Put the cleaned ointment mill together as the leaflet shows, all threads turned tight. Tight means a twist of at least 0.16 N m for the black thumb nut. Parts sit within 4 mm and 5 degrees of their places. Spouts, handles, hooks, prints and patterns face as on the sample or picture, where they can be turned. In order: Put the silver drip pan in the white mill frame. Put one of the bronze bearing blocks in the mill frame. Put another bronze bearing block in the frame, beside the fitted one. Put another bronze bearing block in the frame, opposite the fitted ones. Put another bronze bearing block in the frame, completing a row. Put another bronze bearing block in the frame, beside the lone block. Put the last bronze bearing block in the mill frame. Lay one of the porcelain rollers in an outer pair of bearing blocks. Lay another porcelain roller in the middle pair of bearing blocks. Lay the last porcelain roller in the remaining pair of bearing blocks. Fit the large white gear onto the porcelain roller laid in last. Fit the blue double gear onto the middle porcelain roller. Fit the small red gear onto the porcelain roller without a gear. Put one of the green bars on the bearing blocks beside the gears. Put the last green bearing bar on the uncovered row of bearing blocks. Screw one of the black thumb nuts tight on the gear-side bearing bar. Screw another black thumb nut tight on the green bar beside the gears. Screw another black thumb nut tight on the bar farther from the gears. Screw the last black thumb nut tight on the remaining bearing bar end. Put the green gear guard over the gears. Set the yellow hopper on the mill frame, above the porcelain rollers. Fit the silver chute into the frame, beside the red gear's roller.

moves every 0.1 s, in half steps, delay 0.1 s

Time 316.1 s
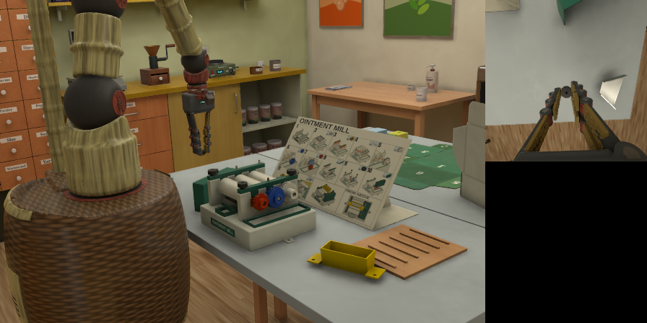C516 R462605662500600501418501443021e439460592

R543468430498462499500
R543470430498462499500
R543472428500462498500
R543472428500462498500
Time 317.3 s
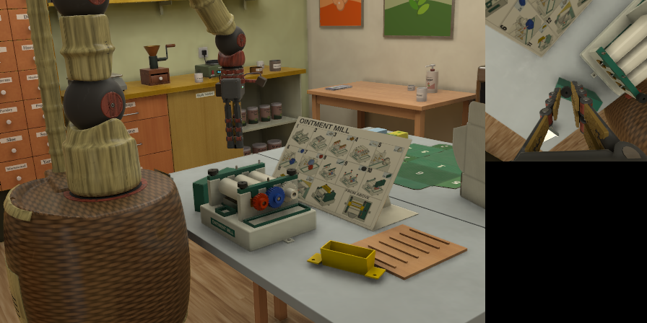C516 R492590615500600500492500400021e443445559

R547486428500464498500
R545494428498464499500
R540502435498466499500
R528514454498474499500
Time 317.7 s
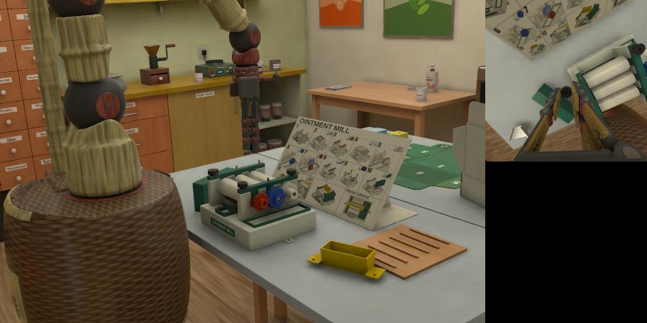C516 R501588602500600501516501401021e444444554

R516522474500484498500
R506516490500492498500
R501504496
R500496498500500500500
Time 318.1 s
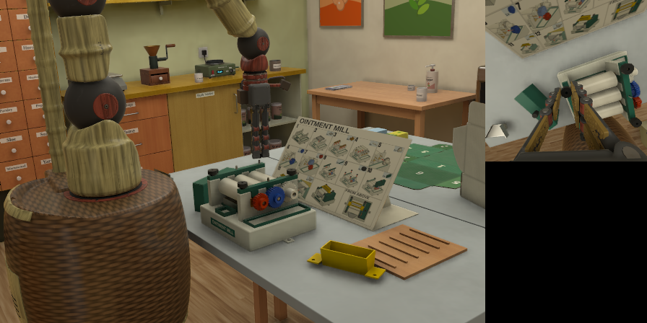C516 R505592596500600500529500404021e447446554

hold
R500498498
R500502498
R500504498
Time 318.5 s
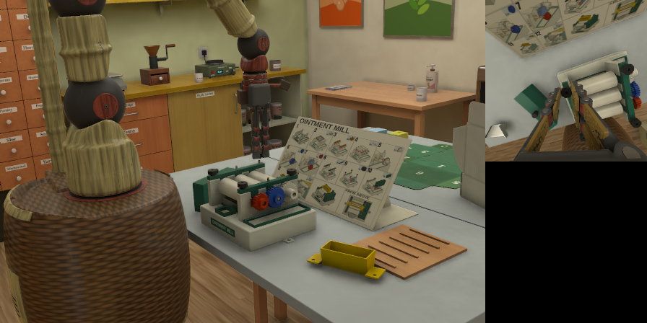C516 R505592596500600500529500404021e448446554

R500506498
R500506498500500500500
R500506498
R500506498
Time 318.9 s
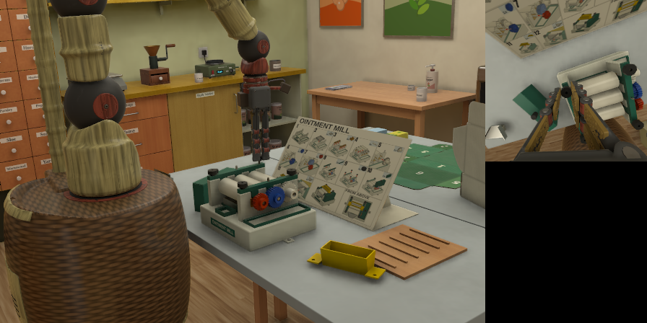C516 R505594596500600500529500404021e449447555

R497506497
R499506496
R499504496
R500498498
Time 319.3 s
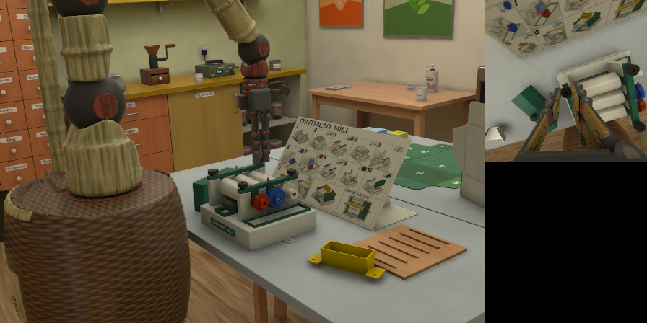C516 R505595596500600500529500404021e449447555

hold
hold
hold
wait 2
R499498496500544500500
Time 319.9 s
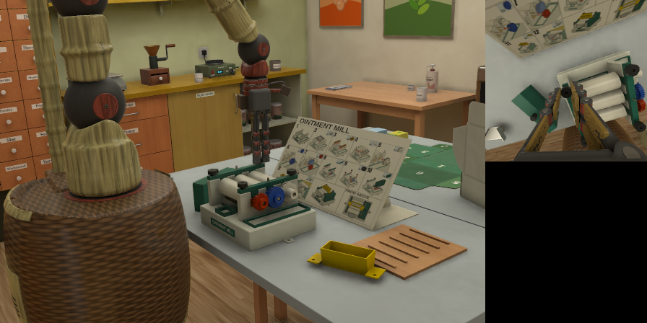C516 R505595596500600500529500404021e449447555

R499498496500590500500
R499498496500608500500
R499496496500608500500
R497496497500608500500
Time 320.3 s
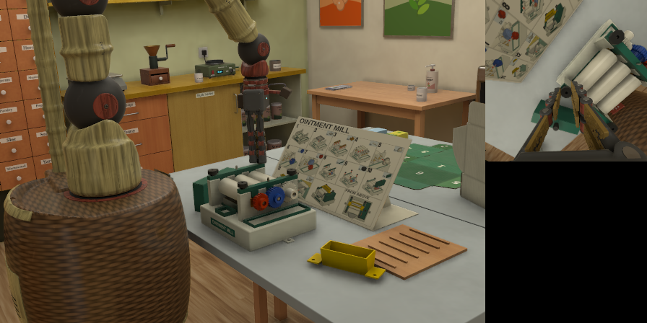C516 R505595596500600500458500409021e449447555

R497496497500610500500
R497496497500610500500
R497496497500608500500
R497496497500608500500
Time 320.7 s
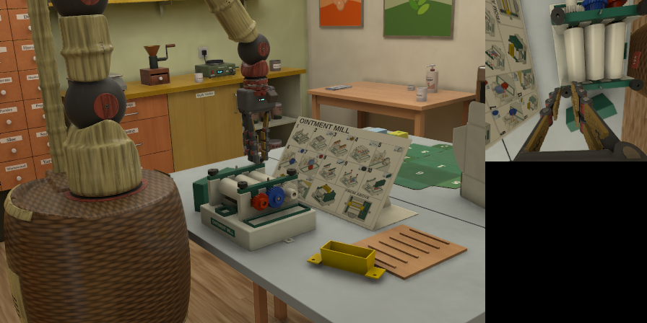C516 R505595596500600500409500458021e449447555

R497496497500610500500
R497496497500610500500
R498496499500608500500
R498496499500608500500
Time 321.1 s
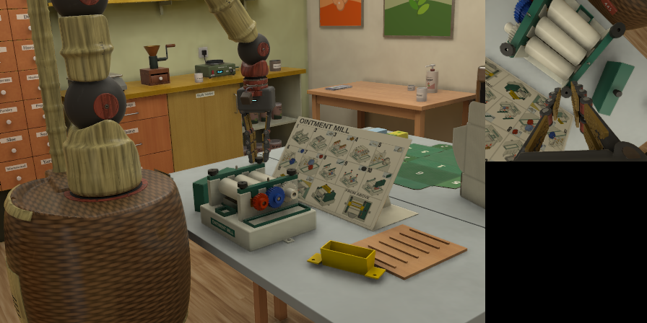C516 R505595596500600500407500537021e449447555

R498496499500610500500
R498496499500610500500
R498496499500608500500
R498496499500608500500
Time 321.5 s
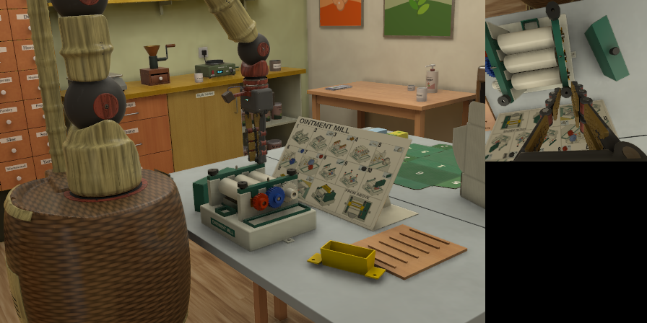C516 R505595596500600500463500593021e449447555

R498496499500610500500
R498496499500610500500
R498496499500608500500
R498496499500608500500
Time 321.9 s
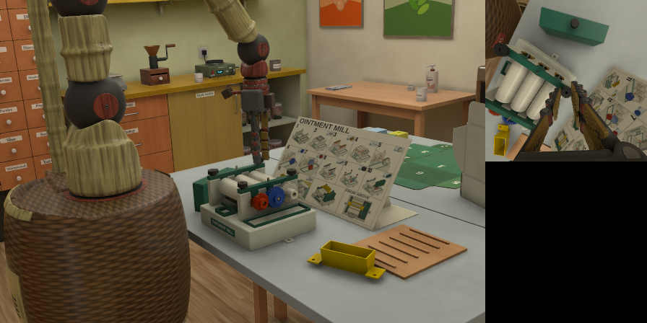C516 R505595596501600500550500586021e449447555

R500496498500608502500
R500496498500610502500
R500496498500610500500
R500496498500608500500
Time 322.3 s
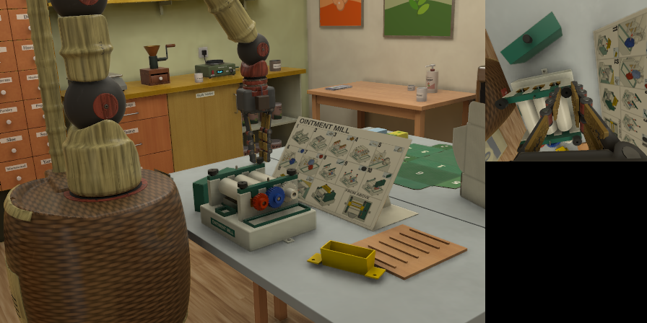C516 R505595596500600500597500523021e449447555

R500496498500608500500
R500496498500610500500
R500496498500602502510
R500496498500564502508
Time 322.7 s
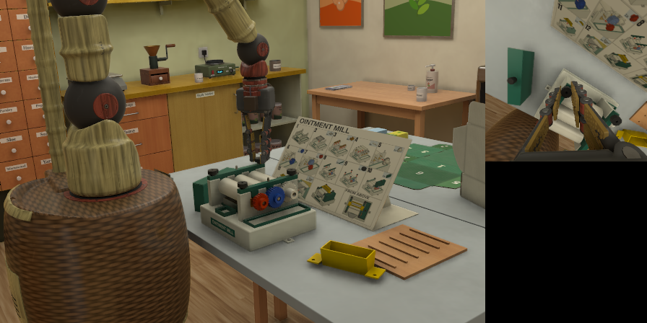C516 R505595596501600500589499455021e449447555

hold
hold
R499496496500492500500
R499496496500454500500
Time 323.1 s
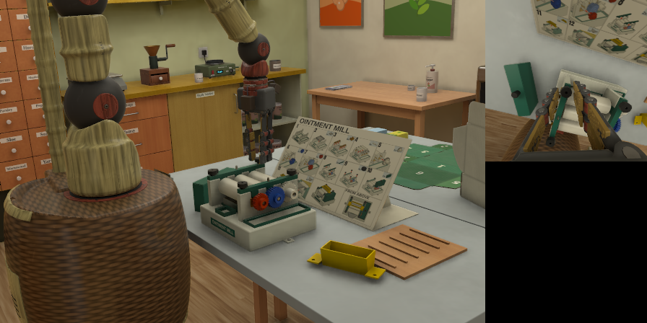C516 R505595596500600500579500439031e449447555

R498498499500414500500
R500498498500396500500
R500498498500392500500
R500496498502390500500
